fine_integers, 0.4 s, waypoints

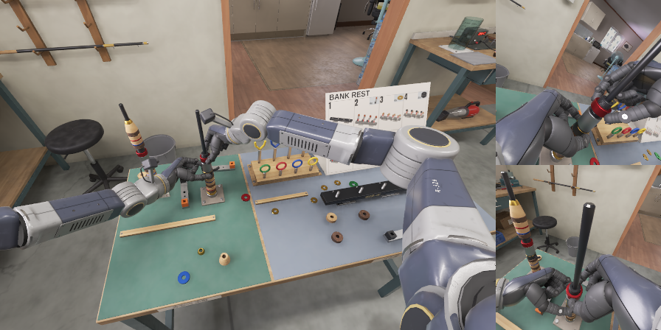R 617 0 190, -5 49 -87, 99 11 0, 13, tips 14 27 124, 15 67 125, 7 44 71, -10 40 63, -21 40 57. L 618 10 127, 3 -93 -38, -100 -4 0, 14, tips 16 -25 125, 16 -64 125, 6 -45 63, -10 -42 56, -22 -42 51. Base. Head -12 45. Camera 114 -17 645, 69 -15 -71, -21 -98 0
61685,1,19000,-18152,-20247,-4812,1307,1357,2731,12382,1495,6706,12484,681,4371,7069,-958,4026,6267,-2083,3989,5664,61801,996,12712,15205,-14657,10192,1440,1570,-2531,12459,1577,-6440,12539,639,-4501,6264,-1045,-4202,5622,-2205,-4170,5067,0,0,0,-2080,7870

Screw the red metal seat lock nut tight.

61715,169,18995,-24132,-14261,-6403,0,1759,4291,12008,1748,5181,12121,685,4378,6558,-955,4024,5846,-2097,4043,5345,61761,980,12648,15199,-14672,10149,16,1618,-4091,12064,1793,-4910,12083,638,-4504,6256,-1067,-4222,5612,-2165,-4172,5049,4,-24,-2,-2078,7869
